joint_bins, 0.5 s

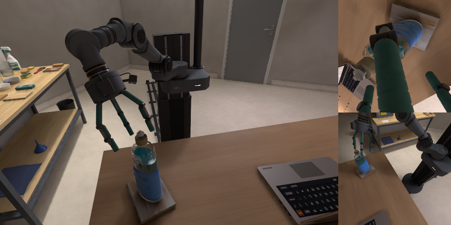R joints 45 -11 45 50 2 93 -49, 669 -264 234, 37 34 -87, -20 -88 -43, 116. Torso joints 804. Camera 1109 -215 572, -85 12 -51, 17 98 -5

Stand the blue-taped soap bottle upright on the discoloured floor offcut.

127 139 132 85 103 182 113 230 128
